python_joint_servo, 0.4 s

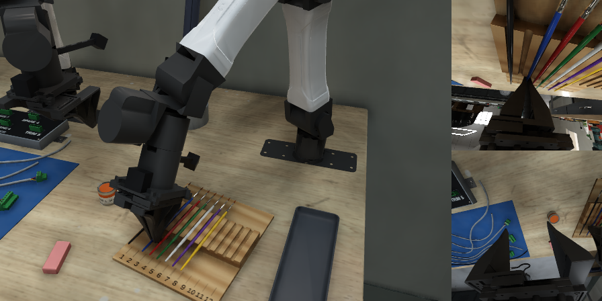R joints 38 10 92 78 90 38, 268 -106 132, 0 0 -100, 1 100 0, 75. L joints 34 12 118 22 101 19, 386 102 20, 50 -11 -86, 21 98 0, 3. Camera 772 332 481, -79 -24 -56, -30 95 1
right.servo_j([0.656, 0.169, 1.599, 1.368, 1.570, 0.668])
right.gripper.move(0.075)
left.servo_j([0.593, 0.203, 2.058, 0.381, 1.759, 0.337])
left.gripper.move(0.003)

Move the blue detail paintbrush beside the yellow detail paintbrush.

left.servo_j([0.586, 0.167, 2.005, 0.482, 1.754, 0.326])
left.gripper.move(0.000)
